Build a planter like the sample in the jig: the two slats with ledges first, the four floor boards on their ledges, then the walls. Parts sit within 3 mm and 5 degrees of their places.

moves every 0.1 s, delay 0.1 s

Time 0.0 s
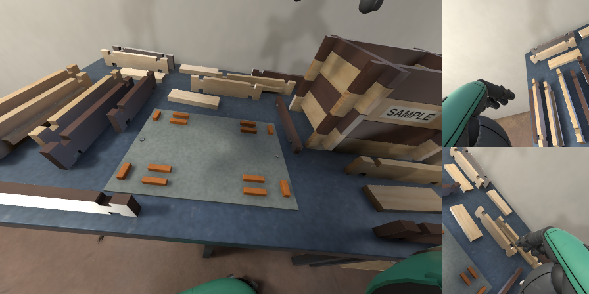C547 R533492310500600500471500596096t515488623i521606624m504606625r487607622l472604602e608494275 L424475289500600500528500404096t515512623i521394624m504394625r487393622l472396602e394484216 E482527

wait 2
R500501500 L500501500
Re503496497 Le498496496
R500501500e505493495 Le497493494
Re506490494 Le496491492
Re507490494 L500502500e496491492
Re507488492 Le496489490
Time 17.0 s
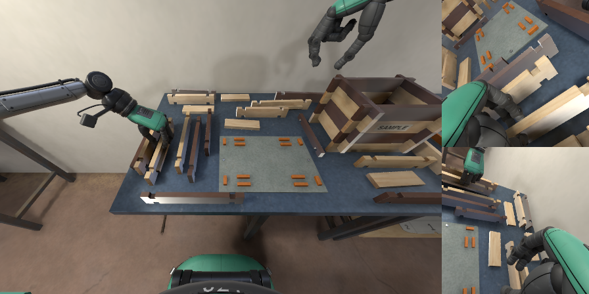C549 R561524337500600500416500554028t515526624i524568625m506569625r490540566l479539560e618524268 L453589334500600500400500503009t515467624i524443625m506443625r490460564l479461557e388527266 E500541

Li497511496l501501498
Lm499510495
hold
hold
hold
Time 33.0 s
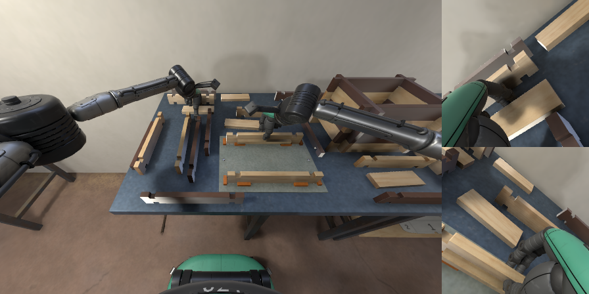C549 R541587344498600501500499600009t515535624i524558625m506558625r490541557l479538554e614542271 L478596388500600500500500400088t515505625i523402625m506402625r490460566l479461559e427538295 E500541

L499498494
L500494500
L500488502
L501484501
L500488500
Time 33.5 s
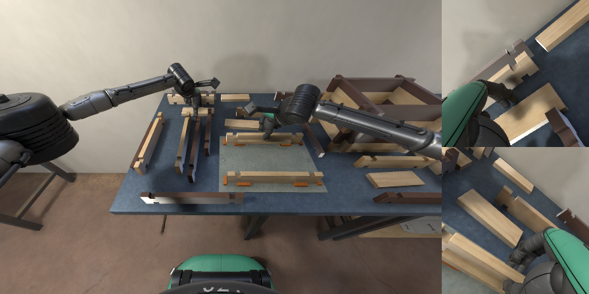C549 R541587344498600501500499600009t515535624i524558625m506558625r490541557l479538554e614542271 L478593386500600500500500400088t515505625i523402625m506402625r490460566l479461559e425536294 E500541

L499495500
hold
hold
R500499500t502516494i499492497m500492496l500500501 L501496503t500498500i500504500m500502500
Rt500505498i500497499m500497499l500500501 L501493507t500492500i500510500m500508500
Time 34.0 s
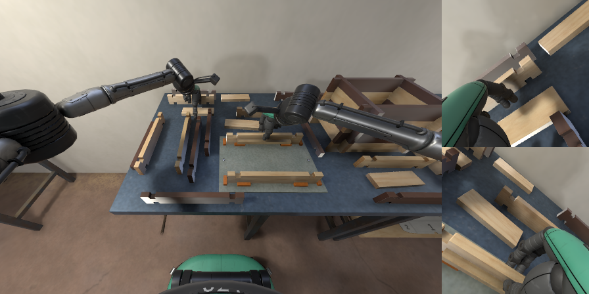C549 R541587344498600501500499600009t515535624i524558625m506558625r490541557l479538554e614542271 L477591386500600500500500400088t515505625i523402625m506402626r490460566l479461559e424535294 E500541

Rt500499500i500501500m500501500l501500500 L500494510t500489500i500513500m500512500
Rt500499500l500500499 L500498510t500490500i500506500m500512500
R500498500t500499500i499502500m500502500 L500501507t500497500i500505500m500505500
R500497500t500498500i500503500m500502500 L500504503t500497500m500503500
R500492500t500495500i500507500m500506500r500500502l501500501 L500503501500500501500t500497500
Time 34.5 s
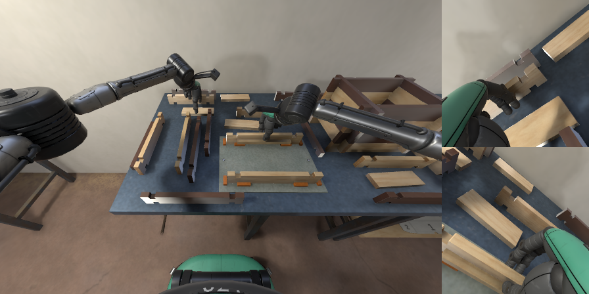C549 R541587344498600501500499600014t515532624i524560625m506560625r490541557l479538553e614542271 L478590391500600500500500400063t515493625i523415625m506415626r490460566l479461559e429535295 E500541

R500486499t500489500i500511500m500511500r500498503l501500502
R500478500t500485500i500515500m500515500r500499506l500501504 L500499499500500500500t500499500i500502500m500502500
R501473500t500483500i500517500m500517500r500500504 Lt500493500i500505500m500505499r500500498l500500499
R505470499500499500500r500500503l500500502 Lt500499500i500501501m500501500r499500500l501500500
R513471498500497500500r500500502l500500502 Li500499500m500499500l500500501
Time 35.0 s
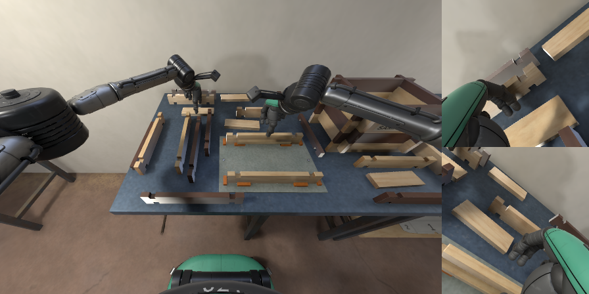C549 R541577344498600502500498600051t515514624i524580626m506579625r491540563l479539557e614539272 L478590391500600499500499400054t515488625i523419625m506419625r490460565l479461559e429535296 E500541

R525472496500495500500r500500502 L500500500r500500501l500500501
R537472494500492500500m500501500
R547472493499490500500r499500502l500500501
R553472492499489500500r499501501
R555472491499488500500r500501501
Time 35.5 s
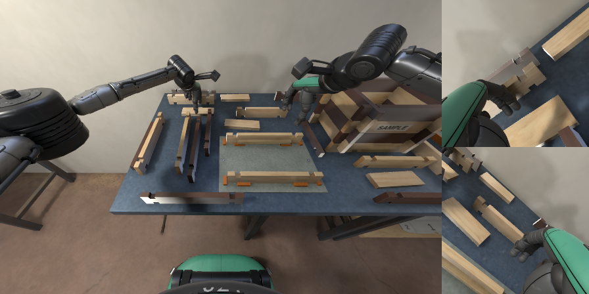C549 R559562341498600501487498599059t515510624i524583625m506583625r490539565l478539559e623533261 L477590391500600499500499400057t515490625i523417625m506417625r490460566l478461560e429535296 E500541

R554472491500488500500
R550472493500489500500
R542473494499491500500
R530473496499494500500
R518474497500496500500
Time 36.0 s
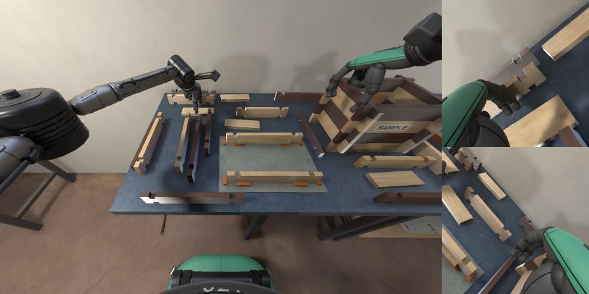C549 R585547338498600501468498595059t515510624i524583625m506583625r490540566l478539559e630527244 L477590391500600499500499400057t515490625i523417625m506417625r490460566l478461560e429535296 E500541

R508483499
hold
hold
hold
hold
L500510499t500497500i500503500m500503500
